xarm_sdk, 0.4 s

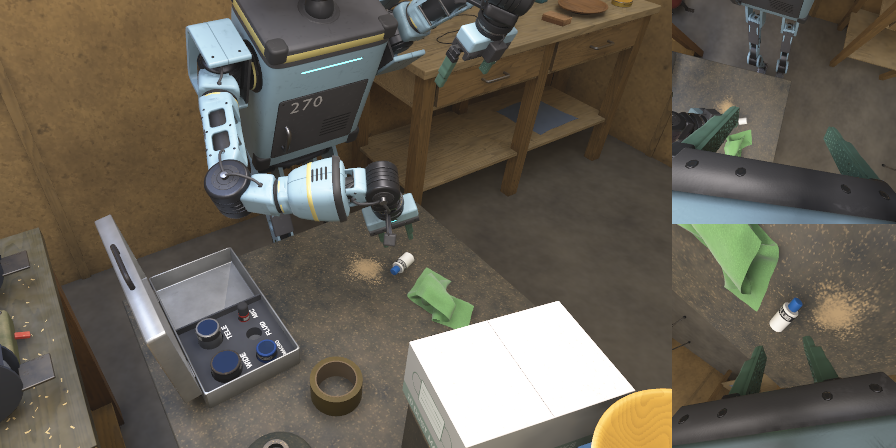R 511 -39 104, -13 34 -93, -35 -89 -28, 48. L 464 134 443, -42 -1 -91, -1 100 -1, 110. Base. Camera 1238 -627 930, -66 39 -65, 51 86 0
right.set_servo_cartesian([511.2, -38.6, 104.5, -163.1, 13.5, -17.6])
right.set_gripper_position(372)
left.set_servo_cartesian([463.9, 134.0, 443.3, -179.6, -24.9, -179.4])
left.set_gripper_position(850)
base.move(0.0, 0.0, 0.0)

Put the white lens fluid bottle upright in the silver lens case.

right.set_servo_cartesian([513.3, -39.9, 100.6, -163.1, 23.4, -28.0])
left.set_servo_cartesian([463.9, 133.9, 443.3, -179.6, -24.9, -179.4])
base.move(0.0, 0.1, 0.0)
